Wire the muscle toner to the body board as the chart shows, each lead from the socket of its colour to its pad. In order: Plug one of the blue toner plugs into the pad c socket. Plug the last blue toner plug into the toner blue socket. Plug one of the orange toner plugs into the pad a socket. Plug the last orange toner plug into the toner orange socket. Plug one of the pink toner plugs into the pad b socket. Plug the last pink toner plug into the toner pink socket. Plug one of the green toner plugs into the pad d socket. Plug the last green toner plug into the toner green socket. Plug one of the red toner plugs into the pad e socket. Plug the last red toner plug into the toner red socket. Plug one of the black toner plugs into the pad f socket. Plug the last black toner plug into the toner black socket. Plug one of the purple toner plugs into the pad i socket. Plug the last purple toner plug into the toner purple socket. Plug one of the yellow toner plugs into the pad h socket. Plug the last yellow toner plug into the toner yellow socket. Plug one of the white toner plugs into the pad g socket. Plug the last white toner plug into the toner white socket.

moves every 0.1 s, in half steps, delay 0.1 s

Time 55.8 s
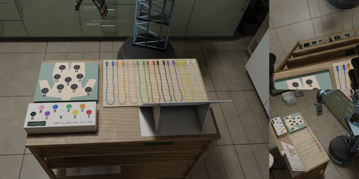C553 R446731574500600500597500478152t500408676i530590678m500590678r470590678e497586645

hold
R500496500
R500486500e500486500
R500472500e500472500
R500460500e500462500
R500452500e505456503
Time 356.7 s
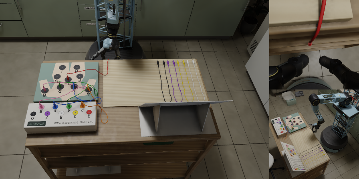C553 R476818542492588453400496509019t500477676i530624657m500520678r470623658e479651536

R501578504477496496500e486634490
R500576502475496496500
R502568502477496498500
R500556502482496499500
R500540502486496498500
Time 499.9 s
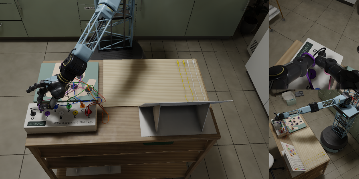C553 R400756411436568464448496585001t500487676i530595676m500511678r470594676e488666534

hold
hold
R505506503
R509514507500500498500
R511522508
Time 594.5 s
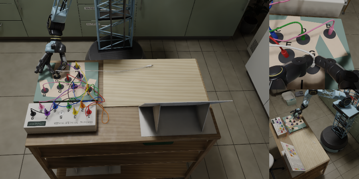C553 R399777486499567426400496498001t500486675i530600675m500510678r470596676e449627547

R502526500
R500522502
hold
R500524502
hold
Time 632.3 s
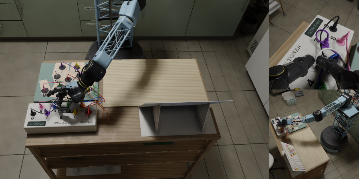C553 R421767414436569466449495586001t500488675i530594676m500512678r470598675e511684538

R498528500
R498530502
R498526502
R496528503
hold
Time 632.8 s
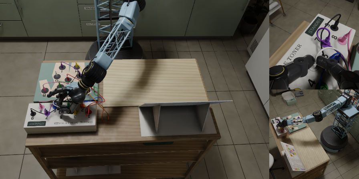C553 R421769414435568466449495586001t500489675i530594676m500513677r470598675e510686538

hold
R496514503
R496502503i500501500r500499500
R498500502t500502499i500508496m500492497r500506496
Rt500495500i500520489m500501499r500516491
Rt500490500i500520488m500507500r500520488
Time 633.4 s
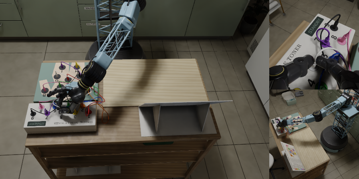C553 R421768414436569466449495586002t500487675i530602673m500512677r470604672e511684538

Rt500490501i500516490m500509501r500517488
Rt500491501i500514489m500509501
Rt500496500m500507501r500505496
Ri500507494m500505501r500505496
hold
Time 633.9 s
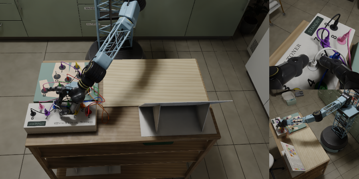C553 R421769414436569466449495586021t500477676i530623658m500522678r470619662e511684538

Rr500505496
Rr500504496
Rm500501500r500503497
Rr500503497
Rm500500501r500504496
R502496502m500500501
R507492505m500499500r500505496
R513484508r500503497
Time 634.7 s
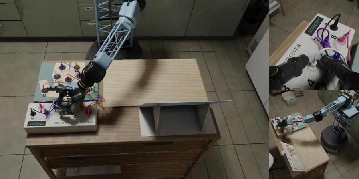C553 R422768415436569466449495586021t500477675i530625657m500522679r470622660e512684538

R520476511m500499499r500503497
R522464511r500501499
R520452511m500499500
R518442509500500500500
R516432510t500497500m500502500
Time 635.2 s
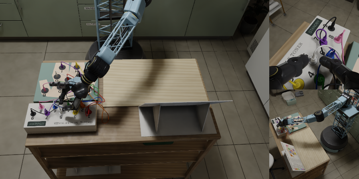C553 R427759417436569466449495586020t500477675i530625657m500521678r470625657e521674540

R516428512t500494501m500506500
R517428516t500491501m500509500
R524438524t500489500m500511500
R534448537t500488500m500512500
R549460551t500487500m500512500
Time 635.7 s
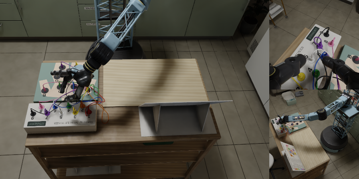C553 R431742421436569465449495586035t500470676i530625657m500529678r470625657e528661543

R561470561t500487500m500512500
R568480570t500487500m500512500e587470551
R571484574t500488500m500511500
R573484575m500508500
R573486575
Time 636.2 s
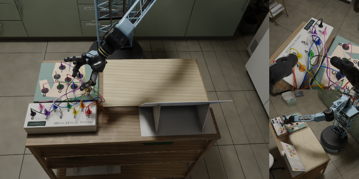C553 R450734440436569465448496586073t500451676i530625657m500547678r470625657e554647558

R573486575
R573486575
R573486575
R571484574
R568486572
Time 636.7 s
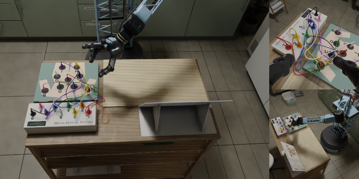C553 R470730460436569465448496586079t500448676i530625657m500550678r470625657e574640577

R566488568
R556488558
R544490546
R529494530
R519496519
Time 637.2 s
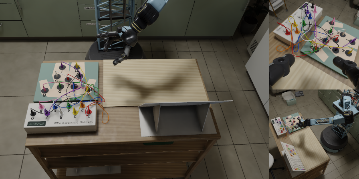C553 R486727476436569465449495586079t500448676i530625657m500550678r470625657e585637593

R510498509
R502500502
hold
hold
hold
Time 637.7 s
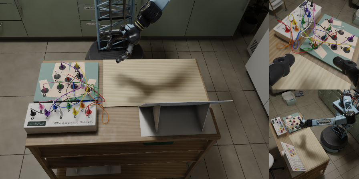C553 R488727478436569466449495586079t500448676i530625657m500550678r470625657e586637594

hold
hold
hold
hold
hold
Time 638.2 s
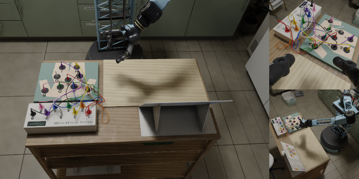C553 R488727478436569466449495586079t500448676i530625657m500550678r470625657e586637594

hold
hold
hold
hold
hold
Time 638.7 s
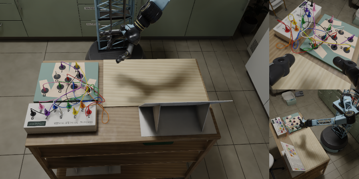C553 R488727478436569466449495586079t500448676i530625657m500550678r470625657e586637594

done
